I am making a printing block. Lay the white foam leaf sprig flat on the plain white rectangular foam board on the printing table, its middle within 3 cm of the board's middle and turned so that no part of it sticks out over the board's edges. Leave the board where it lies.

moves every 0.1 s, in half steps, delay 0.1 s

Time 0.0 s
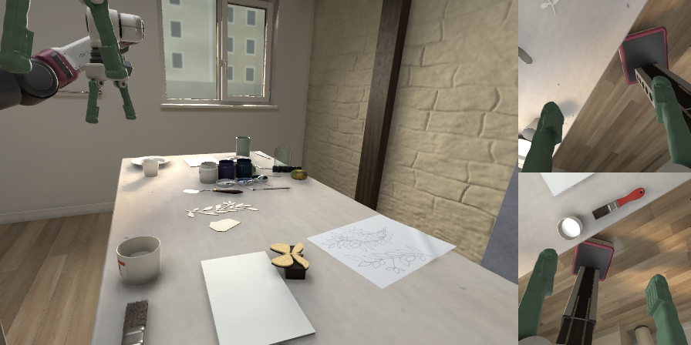C516 R447497333500600500463500407100e391461324 L408521426500600500463500407100e388466482

hold
L500500500500498500500
L507502502499494498500
L517504505499484496500
R500500500 L527506505497474492500
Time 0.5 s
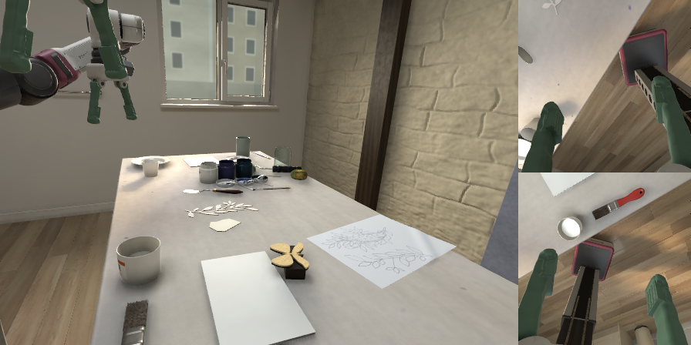C516 R447497333500600500463500407100e391461324 L409521426501600500467500406100e388466482

L541510507496464489500
L550514510495452487500
L557518510493442487500e522550509
L563522509489434487500e530564506
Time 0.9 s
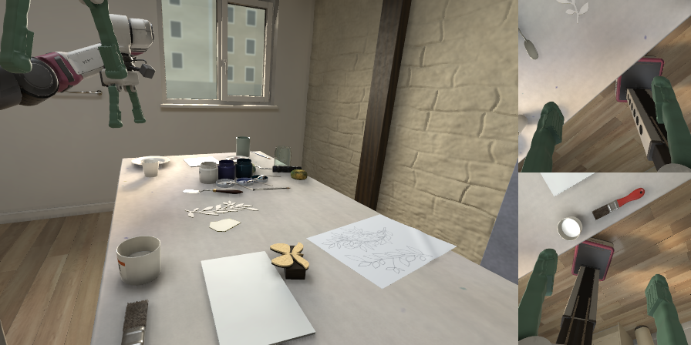C516 R447497333500600500463500407100e391461324 L419524428509600498498498400100e392473484

L569526509486424486500e531570504
L572528511485418486500e531574497
L571532509483414489500
L570536505482410492500
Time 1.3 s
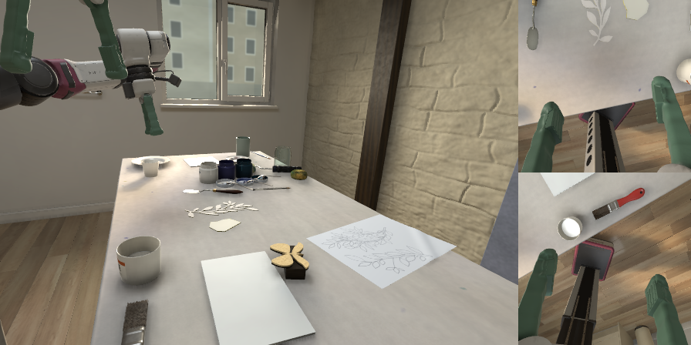C516 R447497333500600500463500407100e391462323 L434530430520598496553486416100e398489485

L565540502480408492500
L559542500481408494500
L552544498482410496500
L543544495482416498500
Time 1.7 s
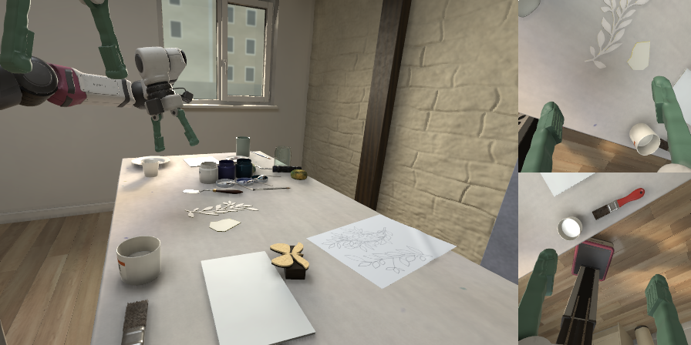C516 R447497333500600500463500407100e391462323 L448539431526597498593474473100e405506481

L534542494485424499500
L527538492487432500500
L520532491490442501500
L514526491492454501500
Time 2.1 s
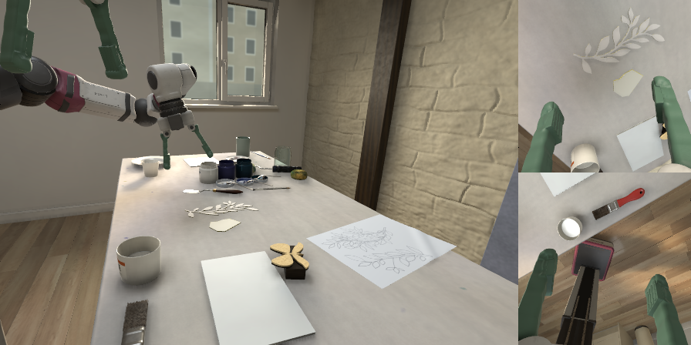C516 R447497333500600500463500407100e391462323 L455548430526597502592475529100e410519474

L510520492494468500500
L505512496496480499500
L501504497
hold
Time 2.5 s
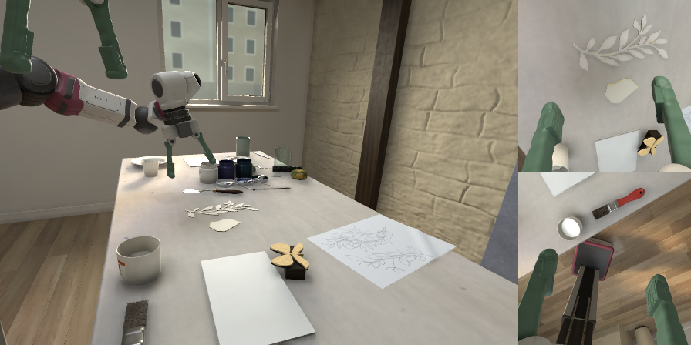C516 R447497333500600500463500407100e391462323 L457552428524597503584477550100e411524469

hold
L498508501501500502460
L498516501500500506460
L498526501501500508460
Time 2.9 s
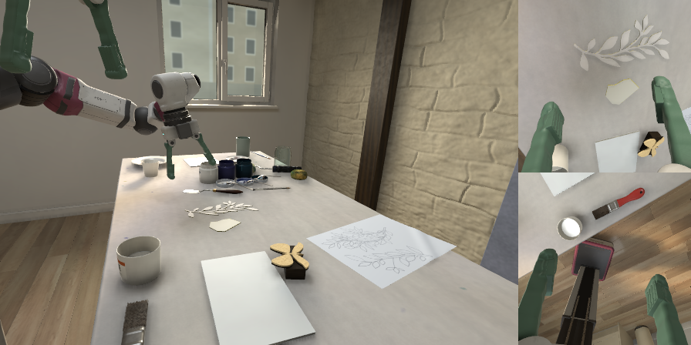C516 R447497333500600500463500407100e391462323 L457554428522597504584479550100e411526469

L500532500501500508500
L498534501499500509500
L497534499499500509460
L497534499499500509460
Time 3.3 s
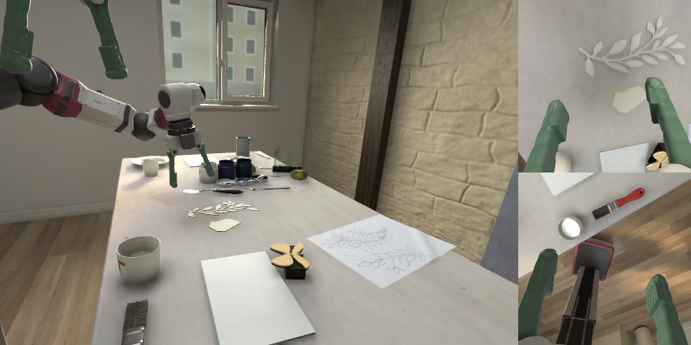C516 R447497333500600500463500407100e391462323 L457561429516599503585484550084e411529467

L497534499500500511460
L498534501500500511460
L498534501499500509460
L498534501499500509460
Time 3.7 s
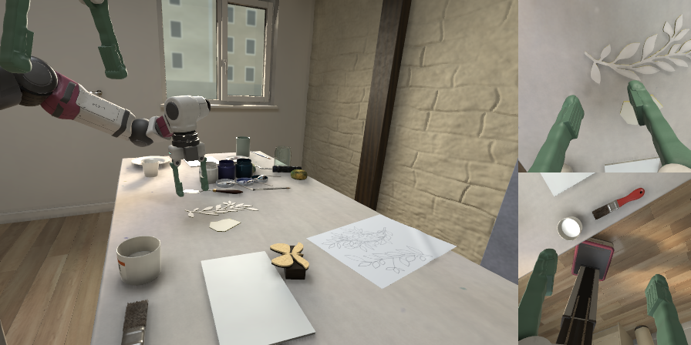C516 R447497333500600500463500407100e391462323 L457568429509600503586491550048e410534464

L498532501501500508500
L498518501
L497504499501500502500
hold
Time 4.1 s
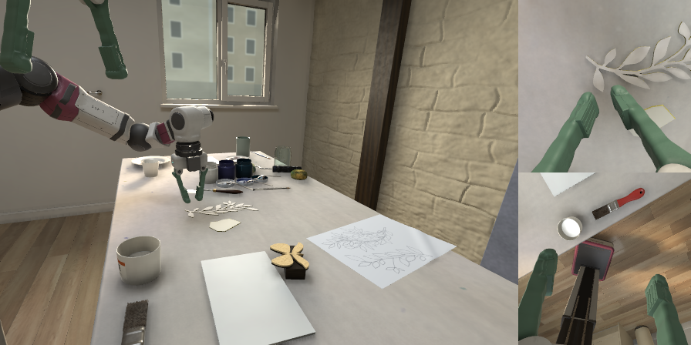C516 R447497333500600500463500407100e391462323 L456574429504600503587495550013e409537462

L500500500
L500502500
L502512499
L502524499
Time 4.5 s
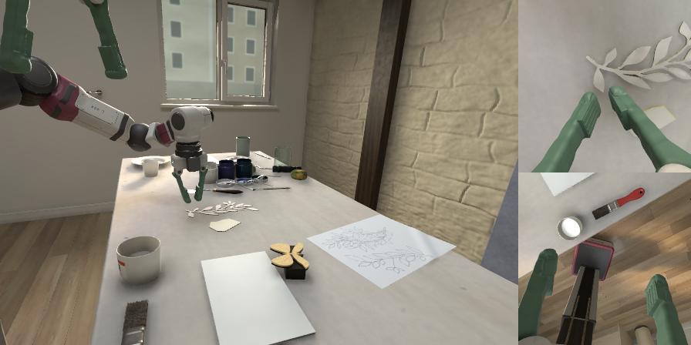C516 R447497333500600500463500407100e391462323 L456574429504600503587495550013e410537462

L501532497
L501532497497500499500
L500528500
L500522500
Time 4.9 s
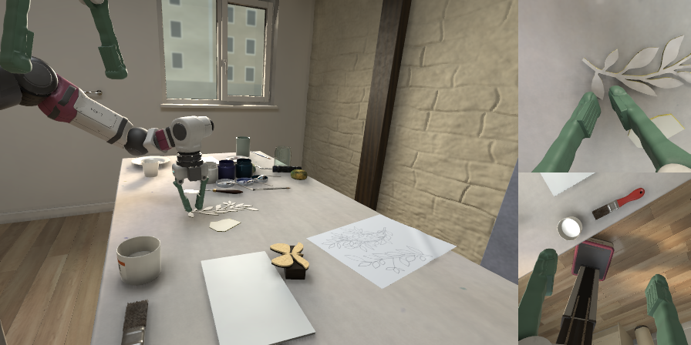C516 R447497333500600500463500407100e391462323 L457581428504600502587496550013e408540461

L500516500
L500512500
L500508500
Re497494503
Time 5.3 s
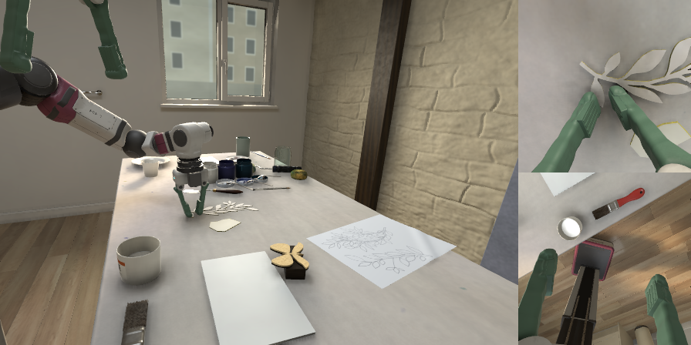C516 R447497333500600500463500407100e391462323 L457584428504600502587496550012e407542460

L497504499
L495504498
L492506496
L492508496
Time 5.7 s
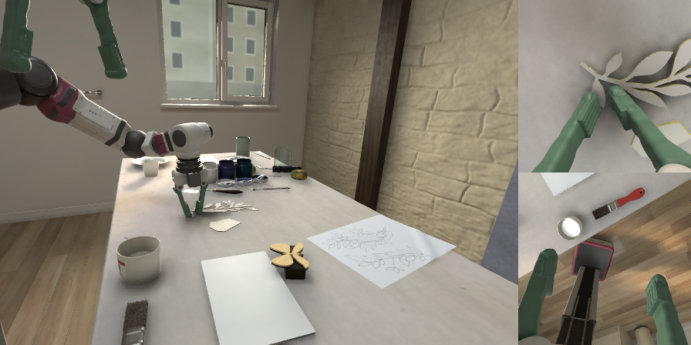C516 R447497333500600500463500407100e391461324 L456584428504600502587495550012e406542460

hold
L497506499500500500496
hold
L500504500500500500495
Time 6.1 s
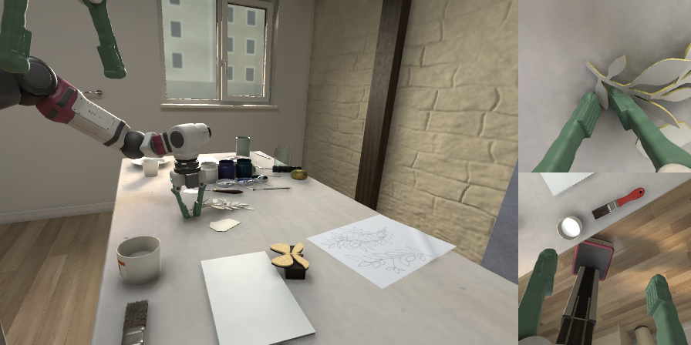C516 R447497333500600500463500407100e391461324 L455585427504600502587495550012e406543460

hold
hold
hold
hold
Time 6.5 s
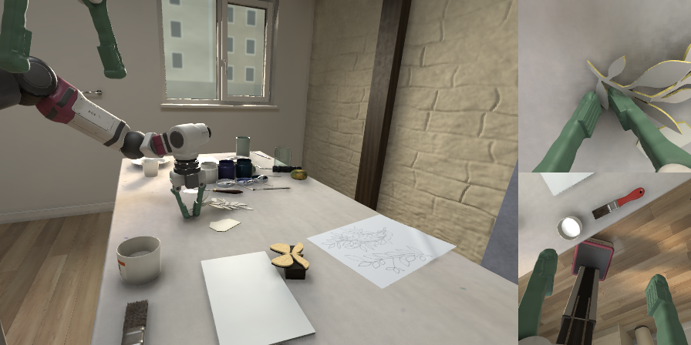C516 R447497333500600500463500407100e391461324 L455585427504600502587495549010e406543460

hold
L501498502
L501490502
L503474501
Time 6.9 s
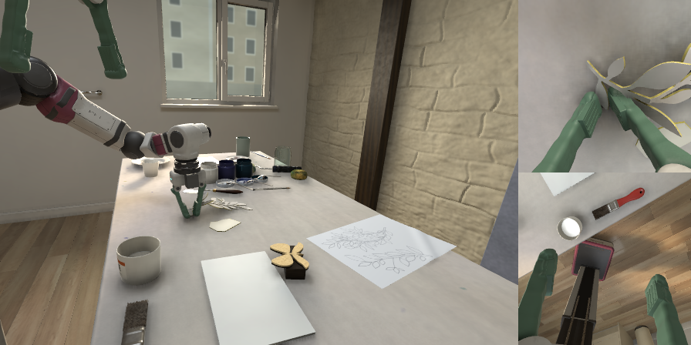C516 R447497333500600500463500407100e391461324 L455585428504600502587496550010e406543460

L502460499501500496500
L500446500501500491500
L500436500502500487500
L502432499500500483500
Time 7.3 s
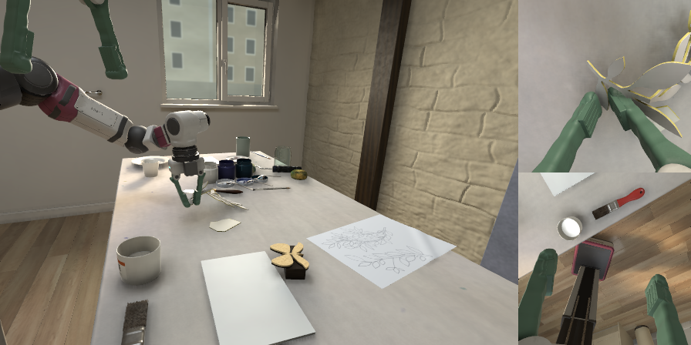C516 R447497333500600500463500407100e391461324 L456575428509600503586491550010e407539463

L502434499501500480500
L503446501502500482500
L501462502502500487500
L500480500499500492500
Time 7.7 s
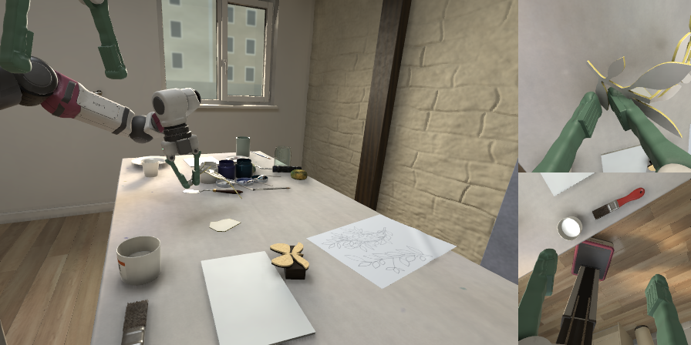C516 R447497333500600500463500407100e391461324 L456561428524597504584478549010e409530468

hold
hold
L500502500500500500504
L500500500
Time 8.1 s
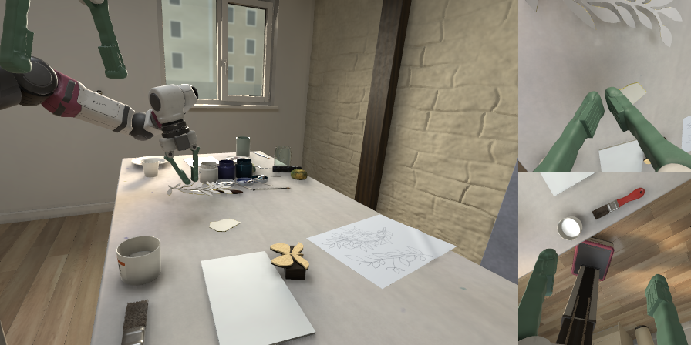C516 R447497333500600500463500407100e391461324 L456560428525597503584477549004e408530469

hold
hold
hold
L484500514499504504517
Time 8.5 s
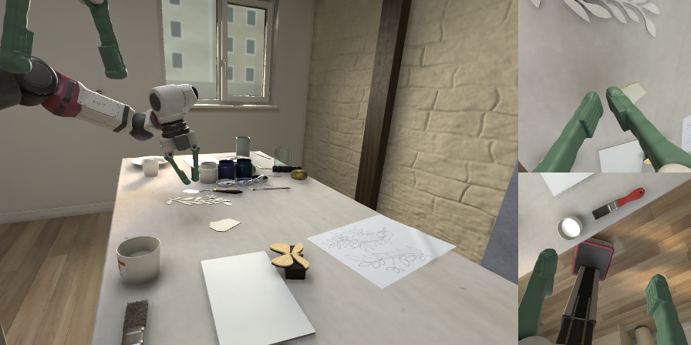C516 R447497333500600500463500407100e391461324 L456560428525597503584477549007e408530469

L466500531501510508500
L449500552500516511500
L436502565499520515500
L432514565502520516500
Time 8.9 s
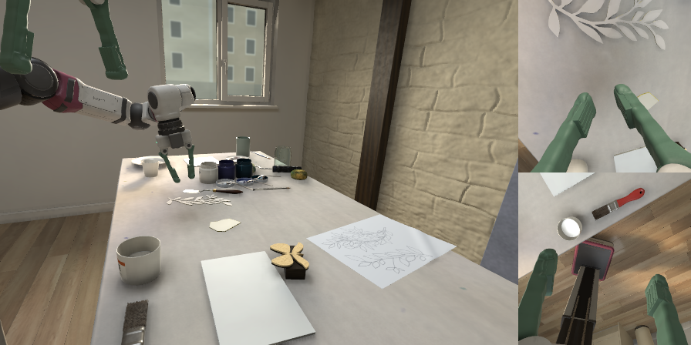C516 R447497333500600500463500407100e391461323 L448560436519598501589482542024e403523478

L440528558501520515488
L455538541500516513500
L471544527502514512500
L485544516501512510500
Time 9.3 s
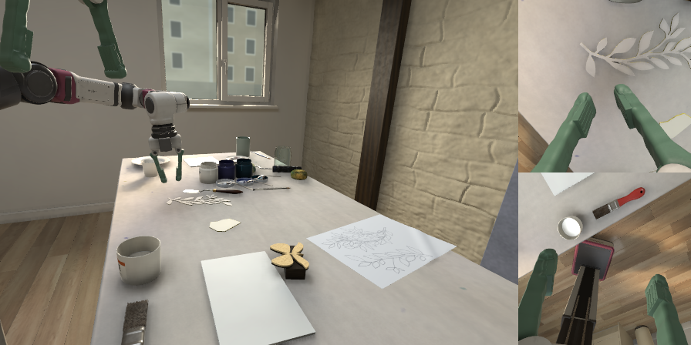C516 R447497333500600500463500407100e391462324 L436567447509600500595492529024e391508489

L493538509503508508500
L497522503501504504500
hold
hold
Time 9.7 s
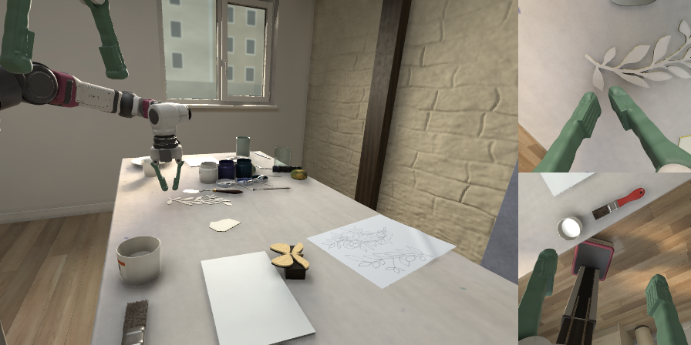C516 R447497333500600500463500407100e391462323 L435574449504600501597496523012e389514489

hold
hold
hold
L500512500
L500524500
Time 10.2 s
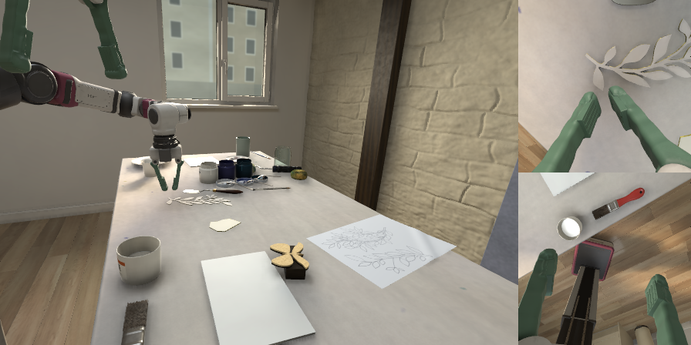C516 R447497333500600500463500407100e391462323 L434574449504600501597496523012e389514489

L500532500
L500534500502500499500
L500528500
L500520500
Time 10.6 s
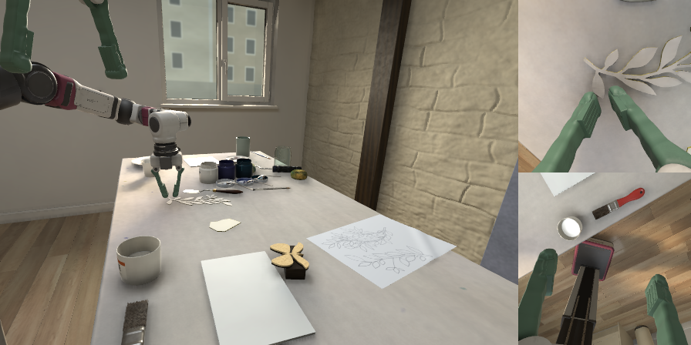C516 R447497333500600500463500407100e391462323 L434580449504600501597496524012e387521487

L500516500
L500512500
L500508500
hold
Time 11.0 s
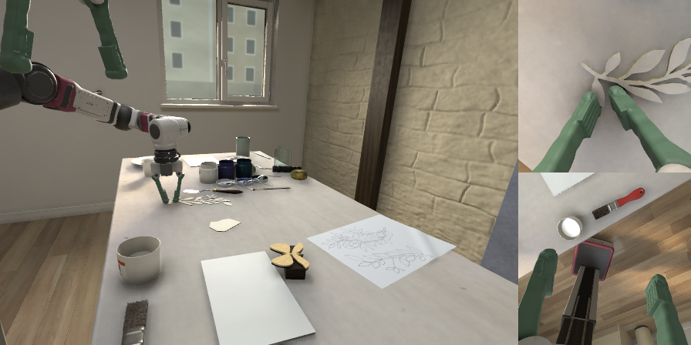C516 R447497333500600500463500407100e391462323 L435584449504600501597495523012e387525486

L496502499
L493504498
L493506498
L494506500
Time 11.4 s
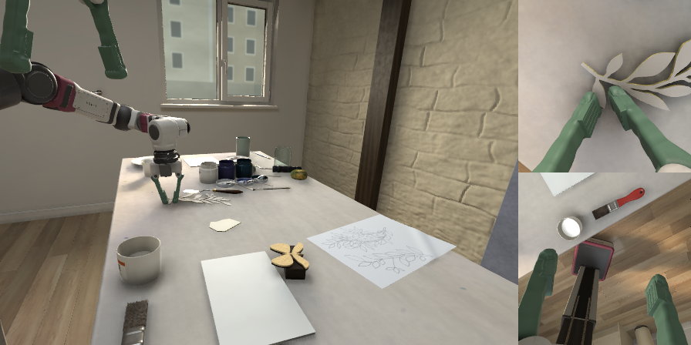C516 R447497333500600500463500407100e391462323 L434584449505600502597495523011e386525486

hold
L498504501
L500504500500500500495
hold
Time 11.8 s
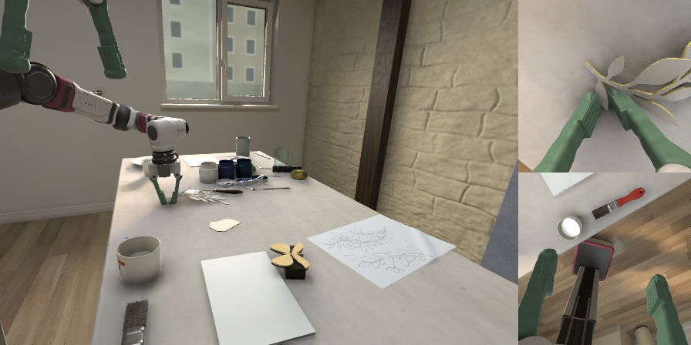C516 R447497333500600500463500407100e391462323 L433585448504600501597495523012e386525486

hold
hold
hold
L501502502500500500504
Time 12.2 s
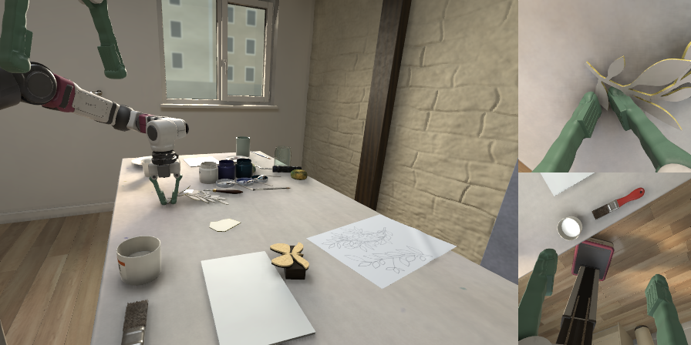C516 R447497333500600500463500407100e391462323 L433585448504600502597495523010e386526486

hold
hold
hold
hold
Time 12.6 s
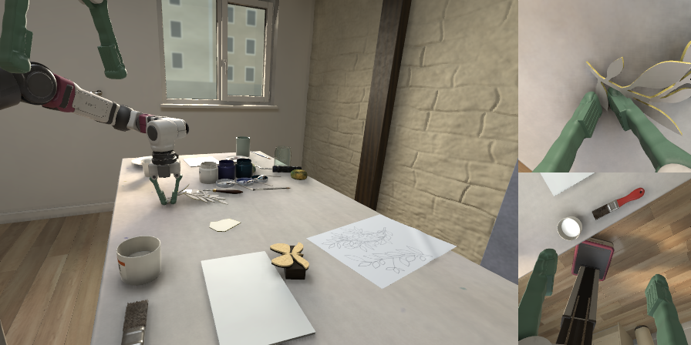C516 R447497333500600500463500407100e391462323 L433585448504600502597496523009e386526486

hold
L500496500
L500488500
L500476500
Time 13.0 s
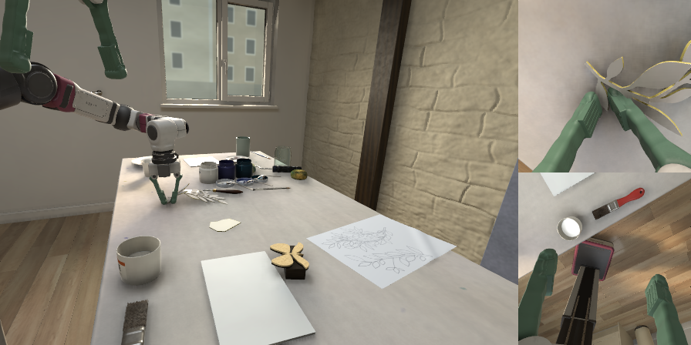C516 R447497333500600500463500407100e391462323 L433584448504600502597495523009e386525486

L500462500
L499448498
L499436498
L497432499
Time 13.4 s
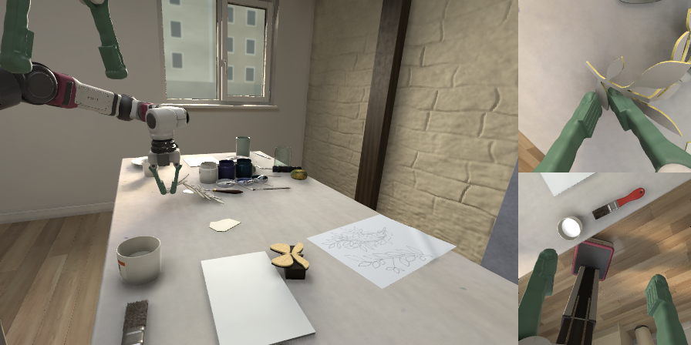C516 R447497333500600500463500407100e391462323 L433573448505600502597495523009e388513489

L498436501
L500448500
L500460500
L500478500
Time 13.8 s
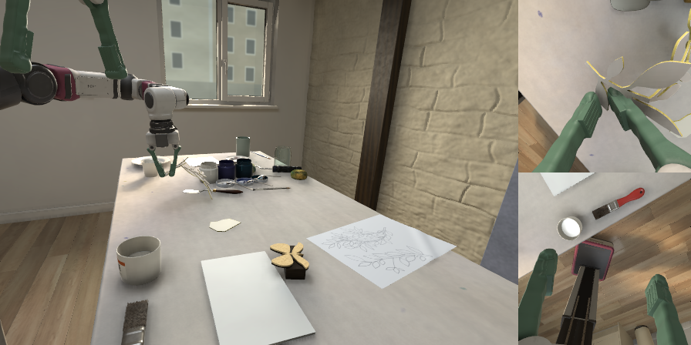C516 R447497333500600500463500407100e391462323 L433562448504600502597495523009e390500490

hold
hold
L500502500
L501500497
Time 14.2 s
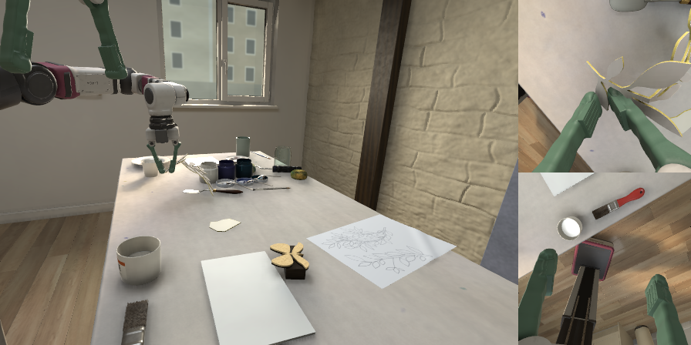C516 R447497333500600500463500407100e391462323 L433560448504600502597495523009e390495490

L510494488501506496500
L522486477501514491500
L538482465502522487500
L553480453502528482500
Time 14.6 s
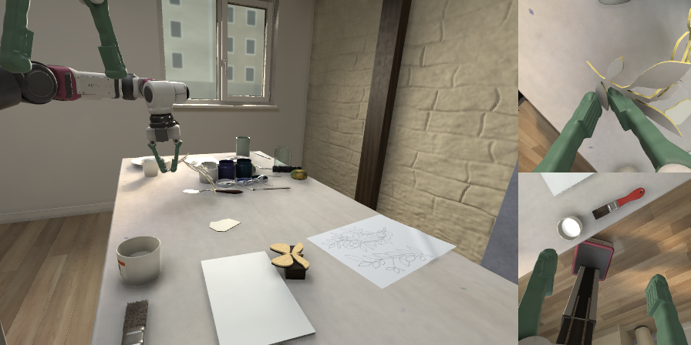C516 R447497333500600500463500407100e391462323 L438558444510599501599490513009e393504488

L563480446502530482500
L569482444502530482500
L572484440501530480500
L571486438503532480500
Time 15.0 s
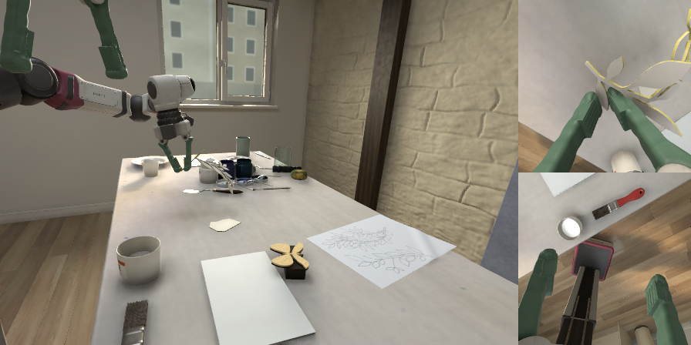C516 R447497333500600500463500407100e391462323 L453554432524597499597476490009e406520477

L573486436504532482500
L576488433503532484500
L576490428504532486500
L575492424506534487500
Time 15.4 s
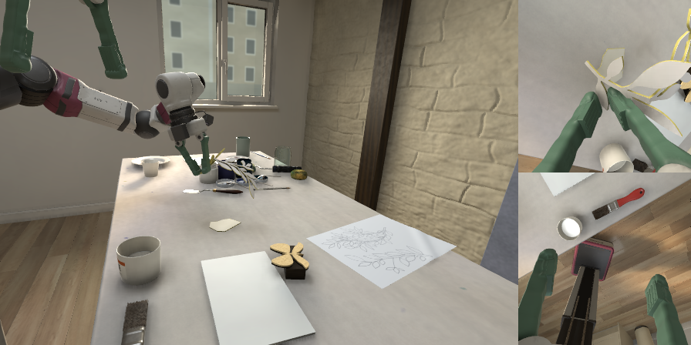C516 R447497333500600500463500407100e391462323 L469551417533594494588467466009e417529459

L572494421507534489500
L567496421506534492500
L559496422506536494500
L553498424507536495500
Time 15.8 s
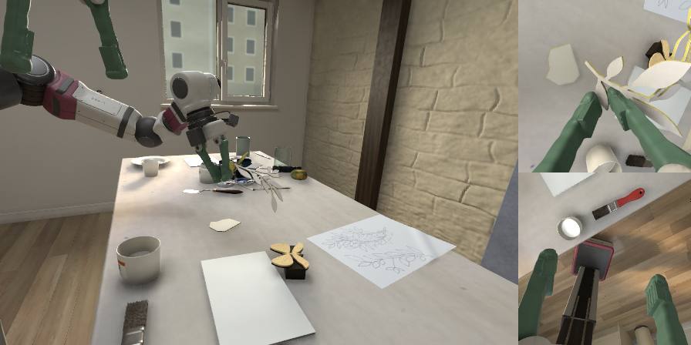C516 R447497333500600500463500407100e391462323 L483550401535593490576465445009e424530444

L548500426508534497500
L542502428508534499500
L533504431510534499500
L525506434511534500500
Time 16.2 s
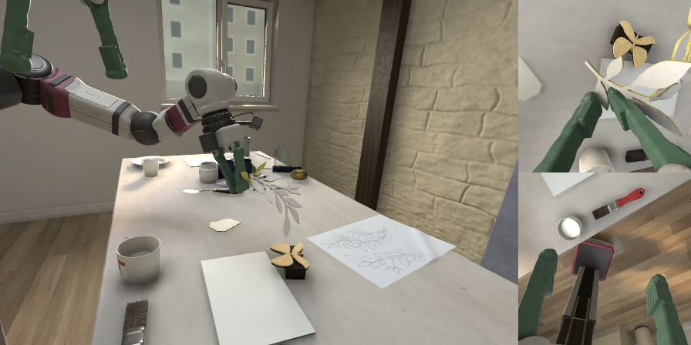C516 R447497333500600500463500407100e391462323 L493550385532594487558470425009e430525426

L517510441509534501500
L510512445509534501500
L506518451509532501500
L501524455510532503500
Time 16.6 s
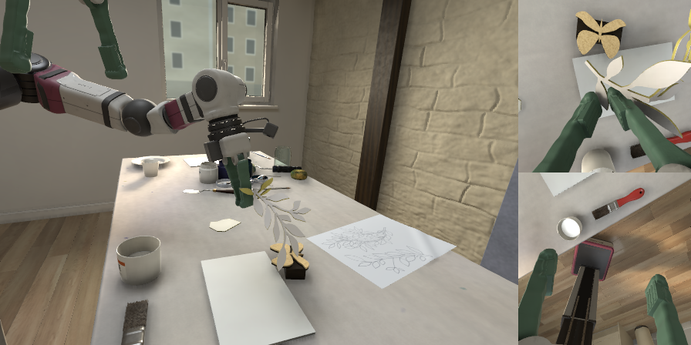C516 R447497333500600500463500407100e391462323 L496552371527595487537477410009e433517413

L497536463510534503500
L494546472510532505500
L494558496506518504500
L496564518503506503500
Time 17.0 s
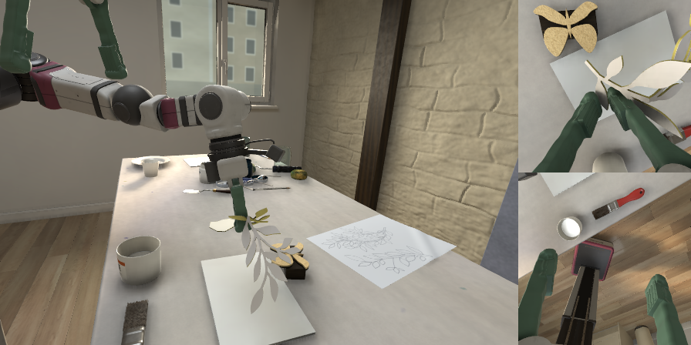C516 R447497333500600500463500407100e391462323 L495561364521597488515485402009e433509403

L496562529
L497550529
L498540524
L496534518
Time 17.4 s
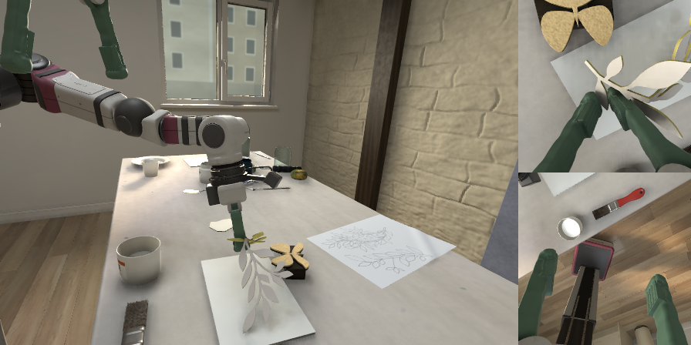C516 R447497333500600500463500407100e391462323 L494573369519597489514486402009e432516406

L496528514
L498524513
L500520511
L499518509
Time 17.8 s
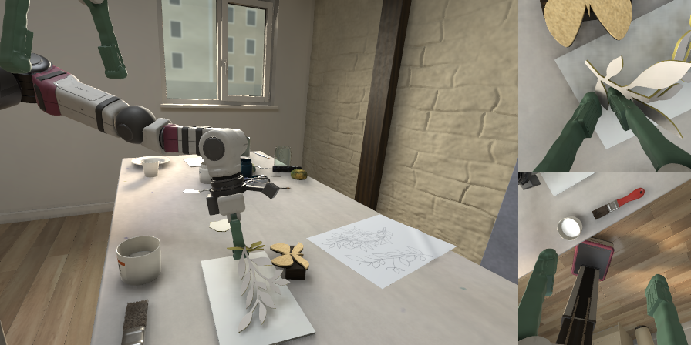C516 R447497333500600500463500407100e391462323 L494580373520597489514486402009e431520408

L498514507
L499512504
hold
hold
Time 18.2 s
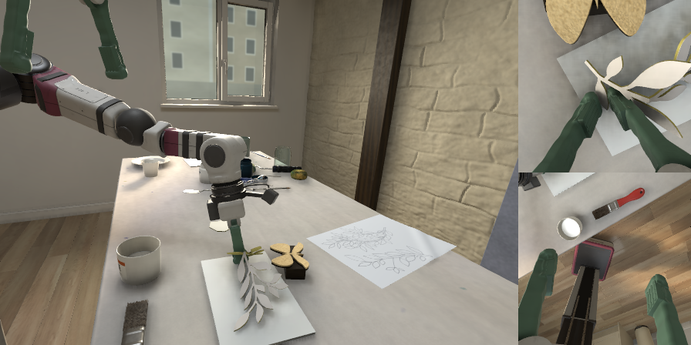C516 R447497333500600500463500407100e391462323 L494583374520597489514486402009e430522409

hold
hold
L498500501501500502511
hold
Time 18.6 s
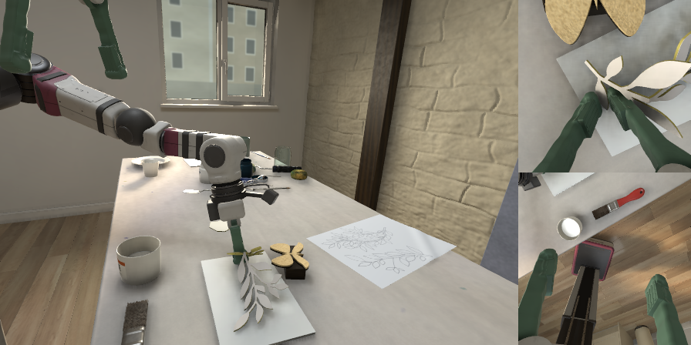C516 R447497333500600500463500407100e391462323 L494583374519597489514486402009e430522409

hold
hold
L500500500
hold
